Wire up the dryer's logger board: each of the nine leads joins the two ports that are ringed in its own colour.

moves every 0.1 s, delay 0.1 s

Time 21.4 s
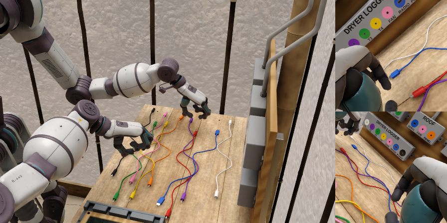C531 R477684489525597505595474517012t524536633i526581635m508555593e407629370 L536698565509599508405507531012t525465634i526419636m508445592e403682598

L501511492
L500508499
hold
hold
hold
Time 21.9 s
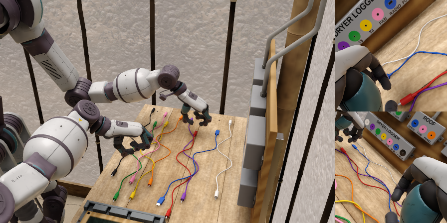C531 R477684489525597505595474517012t524536633i526581635m508555593e407629370 L536701561510599508405507531012t525465634i526419636m508445592e402682597

hold
L498506494
L496512487500499499500
L494519480
L494521481
L496521487
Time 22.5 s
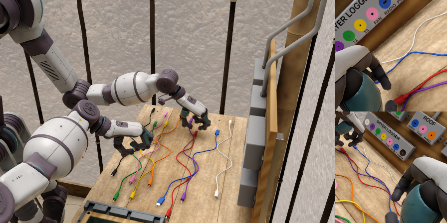C531 R477684489525597505595474517012t524536633i526581635m508555593e407629370 L534707556510599508405507530012t525465634i526419636m508445592e399685593

L499519496500499500500
L501514505
L502507508
L502505508t499500500
Li499500500
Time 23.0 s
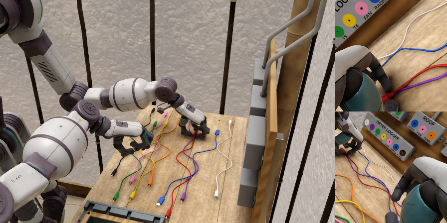C531 R477684489525597505595474517012t524536633i526581635m508555593e407629370 L534712555510599508405508529010t525463633i526420635m508445592e398685592

hold
Lt498501502
hold
Lt499499502i500503501
Lt499497501i500504500
Li501505500
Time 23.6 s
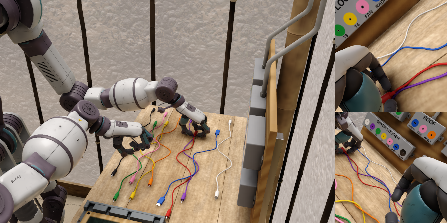C531 R477684489525597505595474517012t524536633i526581635m508555593e407629370 L534712555510599508405508529008t525462633i526421635m508445592e398685592

Lt500497500i501505500
L500504501t500498501i501504501
Lt500498501i500501501
Lt500497500i500499500
Lt500496500i499498500
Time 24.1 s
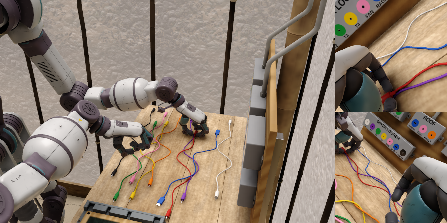C531 R477684489525597505595474517012t524536633i526581635m508555593e407629370 L534712556510599508405508529003t524459633i527426635m508445592e398685593

hold
Lt500496501
hold
hold
Lt500497500
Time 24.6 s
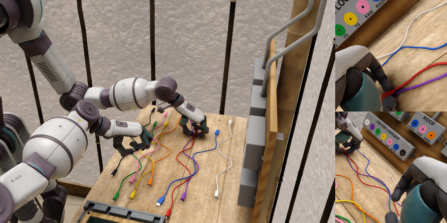C531 R477684489525597505595474517012t524536633i526581635m508555593e407629370 L534712556510599508405508529001t524456633i527424635m509445592e398685593

Lt500497500
hold
Lt500497500
hold
hold
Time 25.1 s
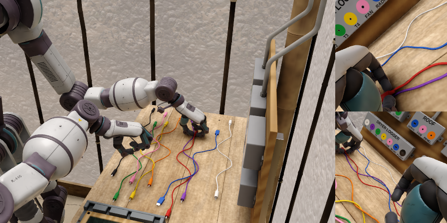C531 R477684489525597505595474517012t524536633i526581635m508555593e407629370 L534712556510599508405508529000t524454633i526424635m509445592e398685593

Lt501497500
hold
hold
Lt500499499i500502499
Lt501495497i501506498m500500497
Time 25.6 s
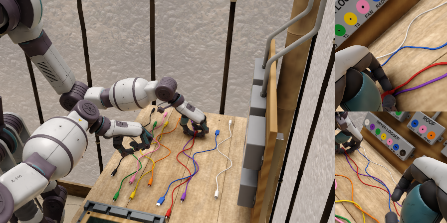C531 R477684489525597505595474517012t524536633i526581635m508555593e407629370 L534712556510599508405508529000t524454633i526424635m509445592e398685593

Lt502490495i502511496m500501496
Lt502489494i502511495
Lt502489495m500500496
Lm500500496
Lm500500496
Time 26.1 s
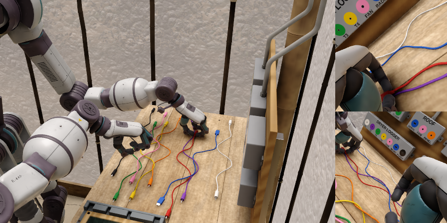C531 R477684489525597505595474517012t524536633i526581635m508555593e407629370 L534713556510599508405508529000t524453632i527426634m509446587e398685593

Lm500500496
hold
Lm500500496
hold
Lm500499497
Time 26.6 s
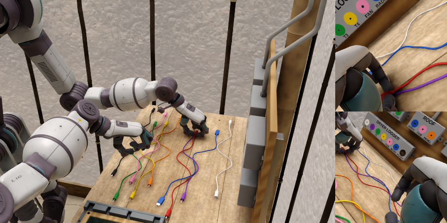C531 R477684489525597505595474517012t524536633i526581635m508555593e407629370 L534713556510599508405508529000t524453632i527426634m509446581e398685593

L500503500
L500499500
L500493500
L501486500
L501480500
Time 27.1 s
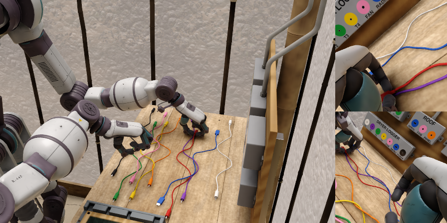C531 R477684489525597505595474517012t524536633i526581635m508555593e407629370 L535710556510599508405508529000t524453633i527426634m509445579e399685593

L500479500
L499481500
L500485500
hold
hold
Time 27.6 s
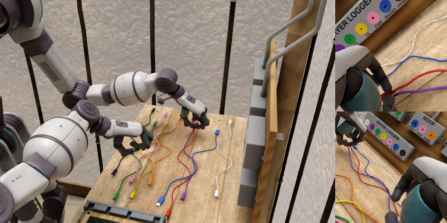C531 R477684489525597505595474517012t524536633i526581635m508555593e407629370 L534702556510599508405508529000t524453633i527426634m509445579e401684594

hold
hold
L499491500
L497483500500501502500
L486475503501502507500
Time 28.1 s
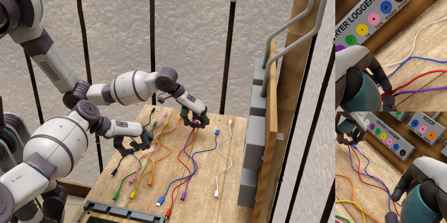C531 R477684489525597505595474517012t524536633i526581635m508555593e407629370 L534699556510599508405507530000t524453633i527426634m509445579e402683594

L472477506502503511500
L458482506502501510500
L449491504501498506500
L447499499500493499500
L454504497499489493500e444519492
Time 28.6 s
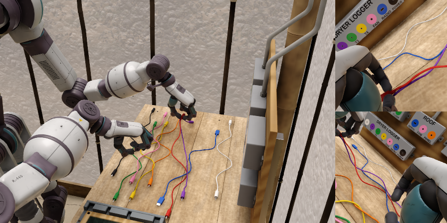C531 R477685489525597505595474517012t524536633i526581635m508555593e407629370 L514692558500600510404497528000t524453633i527426634m509445579e394685598

L478516498499490491500
L503529500499493493500
L521536503
L525537504
L519532504
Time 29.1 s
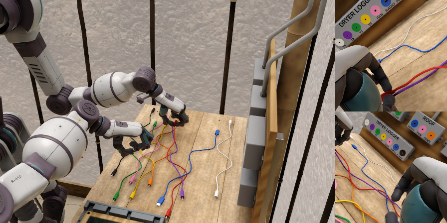C531 R477684489525597505595474517012t524536633i526581635m508555593e407629370 L514704558508599509402506518000t524453633i527426634m509445579e383689594

L510525502
L503516500
L501510500
L500505500
hold
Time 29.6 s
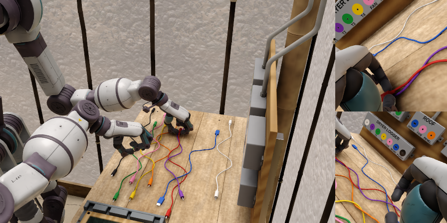C531 R477684489525597505595474517012t524536633i526581635m508555593e407629370 L517712559508599509402507518000t524453633i527426634m509445579e382689594

L500501500
hold
hold
Li502510496
Lt501493496i501507497m500500502
